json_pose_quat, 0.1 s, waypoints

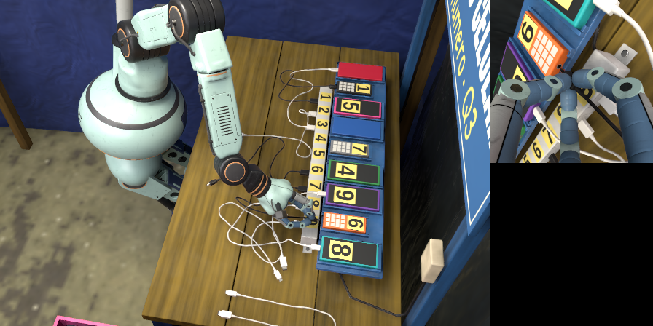R 334 -527 87, 73 -27 -63, -59 22 -78, 5, tips 0 -9 145, 11 3 145, -11 3 145. Base. Camera 81 -1226 1232, 8 61 -78, 99 -15 -1
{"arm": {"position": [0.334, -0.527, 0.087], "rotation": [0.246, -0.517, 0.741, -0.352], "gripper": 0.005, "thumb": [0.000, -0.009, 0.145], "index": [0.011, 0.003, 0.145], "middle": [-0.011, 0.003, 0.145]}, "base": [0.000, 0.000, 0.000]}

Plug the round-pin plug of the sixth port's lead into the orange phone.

{"arm": {"position": [0.336, -0.526, 0.086], "rotation": [0.246, -0.516, 0.741, -0.353], "gripper": 0.000, "thumb": [0.000, -0.008, 0.143], "index": [-0.005, 0.001, 0.137], "middle": [0.006, 0.001, 0.136]}}
